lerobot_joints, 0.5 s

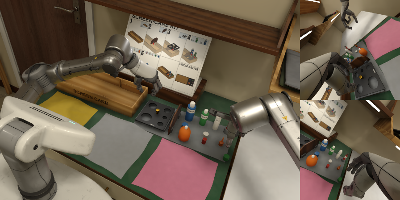R joints 80 100 -57 116 -94 76 -131, 519 -372 182, 0 0 -100, 99 -17 0, 45, tips 14 20 134, 26 81 135, 6 81 135, -11 43 71. L joints 77 40 -43 111 78 -78 1, 628 -11 168, 25 1 -97, -21 98 -4, 31, tips 15 -27 134, 25 -75 135, 7 -75 135, -10 -44 71. Torso joints 500. Base. Camera -114 -281 800, 72 24 -65, 39 -92 9
{"right_j1.pos": 80.0, "right_j2.pos": 100.4, "right_j3.pos": -57.0, "right_j4.pos": 115.7, "right_j5.pos": -93.7, "right_j6.pos": 75.7, "right_j7.pos": -131.3, "right_grip.pos": 44, "right_thumb_x.pos": 13.6, "right_thumb_y.pos": 20.0, "right_thumb_z.pos": 133.9, "right_index_x.pos": 25.7, "right_index_y.pos": 81.4, "right_index_z.pos": 135.3, "right_middle_x.pos": 6.4, "right_middle_y.pos": 81.3, "right_middle_z.pos": 135.1, "right_ring_x.pos": -10.7, "right_ring_y.pos": 43.4, "right_ring_z.pos": 71.4, "left_j1.pos": 76.7, "left_j2.pos": 40.1, "left_j3.pos": -43.1, "left_j4.pos": 111.1, "left_j5.pos": 78.0, "left_j6.pos": -77.5, "left_j7.pos": 0.9, "left_grip.pos": 30, "left_thumb_x.pos": 14.7, "left_thumb_y.pos": -27.1, "left_thumb_z.pos": 134.4, "left_index_x.pos": 25.3, "left_index_y.pos": -74.5, "left_index_z.pos": 135.3, "left_middle_x.pos": 6.8, "left_middle_y.pos": -74.6, "left_middle_z.pos": 135.4, "left_ring_x.pos": -10.4, "left_ring_y.pos": -43.5, "left_ring_z.pos": 71.0, "t1.pos": 499.9, "forward.pos": 0.0, "left.pos": 0.0, "turn_left.pos": 0.0}

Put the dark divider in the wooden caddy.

{"right_j1.pos": 80.0, "right_j2.pos": 100.4, "right_j3.pos": -57.0, "right_j4.pos": 115.7, "right_j5.pos": -93.7, "right_j6.pos": 75.7, "right_j7.pos": -131.2, "right_grip.pos": 44, "right_thumb_x.pos": 13.8, "right_thumb_y.pos": 20.2, "right_thumb_z.pos": 133.9, "right_index_x.pos": 25.7, "right_index_y.pos": 81.6, "right_index_z.pos": 135.3, "right_middle_x.pos": 6.4, "right_middle_y.pos": 81.5, "right_middle_z.pos": 135.1, "right_ring_x.pos": -10.7, "right_ring_y.pos": 43.4, "right_ring_z.pos": 70.9, "left_j1.pos": 81.1, "left_j2.pos": 29.6, "left_j3.pos": -47.7, "left_j4.pos": 100.9, "left_j5.pos": 76.2, "left_j6.pos": -74.7, "left_j7.pos": -7.6, "left_grip.pos": 30, "left_thumb_x.pos": 14.9, "left_thumb_y.pos": -27.0, "left_thumb_z.pos": 133.6, "left_index_x.pos": 25.4, "left_index_y.pos": -74.1, "left_index_z.pos": 135.2, "left_middle_x.pos": 6.7, "left_middle_y.pos": -74.5, "left_middle_z.pos": 134.9, "left_ring_x.pos": -10.4, "left_ring_y.pos": -42.9, "left_ring_z.pos": 71.2, "t1.pos": 499.9, "forward.pos": 0.2, "left.pos": -0.1, "turn_left.pos": 0.0}
